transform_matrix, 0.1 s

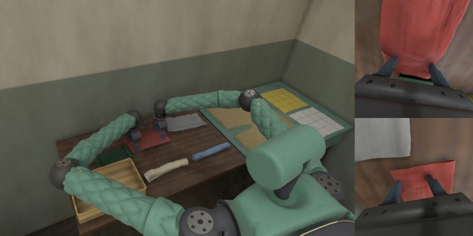R 899 105 15, 2 0 -100, -99 -15 -2, 66. L 842 281 14, 1 0 -100, -99 -15 -1, 81. Camera -224 486 1073, 72 -32 -62, -35 -93 7
right matrix: 0.146 -0.989 0.022 0.899 -0.989 -0.146 0.003 0.105 0.000 -0.022 -1.000 0.015; gripper: 0.066
left matrix: 0.147 -0.989 0.009 0.842 -0.989 -0.147 0.003 0.281 -0.002 -0.010 -1.000 0.014; gripper: 0.081

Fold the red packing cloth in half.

right matrix: 0.146 -0.989 0.025 0.899 -0.989 -0.146 0.003 0.105 0.001 -0.025 -1.000 0.014
left matrix: 0.144 -0.990 0.007 0.846 -0.990 -0.144 0.004 0.281 -0.003 -0.007 -1.000 0.013; gripper: 0.087
